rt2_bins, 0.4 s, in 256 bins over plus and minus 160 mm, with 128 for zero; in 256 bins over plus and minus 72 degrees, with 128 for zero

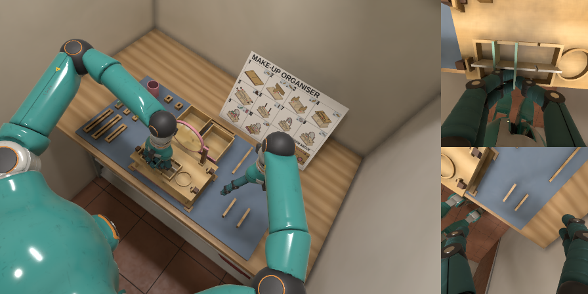R 539 -159 245, -1 -2 -100, 83 -56 0, 126, tips 0 -81 142, 12 80 143, -12 79 144. L 406 119 129, -4 7 -100, 26 -96 -7, 0, tips 0 8 144, 12 -6 146, -12 -6 146. Base. Camera 136 -274 1020, 46 30 -84, 74 -64 17

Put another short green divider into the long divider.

0 128 128 128 128 128 128 0 128 128 128 128 128 128 128 128 128 128 128 127 128 128 128 245 128 143 134 128 115 133 128 114 133 128 128 128
